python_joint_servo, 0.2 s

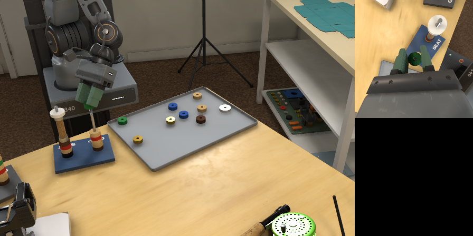R joints -18 2 135 -60 45 -65, 421 -6 185, 39 -52 -76, -80 -60 0, 30. Torso joints 412. Base. Camera 1396 -92 729, -79 28 -55, 36 93 -4
arm.servo_j([-0.308, 0.027, 2.360, -1.039, 0.793, -1.132])
arm.gripper.move(0.030)
torso.move(0.412)
base.move(0.000, 0.000, 0.000)

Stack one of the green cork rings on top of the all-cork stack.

arm.servo_j([-0.308, 0.034, 2.362, -1.046, 0.789, -1.121])
arm.gripper.move(0.024)
